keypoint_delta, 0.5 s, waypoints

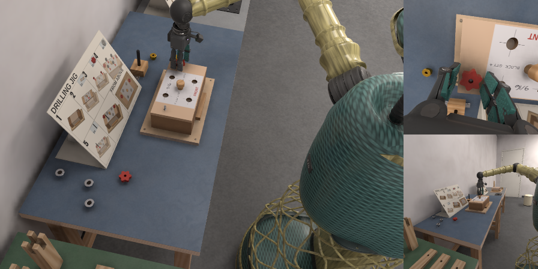R -16 982 1127, 0 100 0, -36 0 -93, 54. Base. Camera 1115, 6 79 61, 100 -7 0

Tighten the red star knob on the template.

R501500501490499475508499523 B500500500
